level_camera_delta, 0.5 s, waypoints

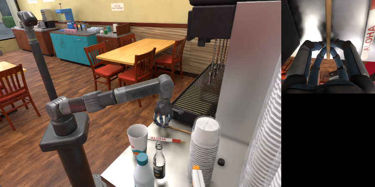R 86 617 748, -4 100 3, -97 -3 -25, 17, tips 0 -17 146, 18 1 147, 1 17 146, -16 -1 147. Camera 633, -3 49 87, 100 6 0

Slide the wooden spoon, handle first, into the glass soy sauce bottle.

R500501500500500500483t500513494i484497491m498482491r516502491
